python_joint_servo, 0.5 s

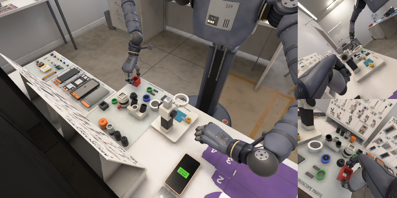R joints 41 84 -78 128 26 -37 75, 412 -301 71, -1 17 -98, 100 3 0, 35, tips 15 20 124, 24 70 125, 7 71 125, -10 40 59, -21 40 54. L joints 60 36 -62 55 132 -86 -95, 571 167 147, -11 -49 -87, 18 85 -50, 0, tips 21 -44 80, 18 -47 124, 6 -44 74, -10 -40 66, -22 -39 60. Torso joints 741. Base. Camera 942 232 754, -50 -42 -75, -59 80 -5
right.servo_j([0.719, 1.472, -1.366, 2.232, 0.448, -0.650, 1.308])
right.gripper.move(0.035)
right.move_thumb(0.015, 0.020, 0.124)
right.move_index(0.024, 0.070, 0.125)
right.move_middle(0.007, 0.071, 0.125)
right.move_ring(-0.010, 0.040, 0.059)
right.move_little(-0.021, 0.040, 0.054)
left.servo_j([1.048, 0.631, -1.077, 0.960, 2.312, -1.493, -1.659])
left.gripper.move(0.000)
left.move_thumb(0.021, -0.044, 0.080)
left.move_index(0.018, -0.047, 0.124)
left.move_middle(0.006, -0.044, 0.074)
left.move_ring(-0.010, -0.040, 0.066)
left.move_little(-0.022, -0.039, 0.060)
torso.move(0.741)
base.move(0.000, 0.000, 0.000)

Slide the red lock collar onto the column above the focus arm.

right.servo_j([0.982, 1.205, -1.305, 2.325, 0.656, -1.109, 1.328])
right.gripper.move(0.020)
right.move_thumb(0.016, 0.038, 0.120)
right.move_index(0.023, 0.061, 0.123)
right.move_middle(0.006, 0.063, 0.123)
right.move_ring(-0.010, 0.041, 0.057)
right.move_little(-0.021, 0.042, 0.051)
left.servo_j([1.048, 0.631, -1.077, 0.959, 2.312, -1.494, -1.660])
left.move_thumb(0.022, -0.045, 0.081)
left.move_index(0.017, -0.048, 0.125)
left.move_middle(0.006, -0.043, 0.074)
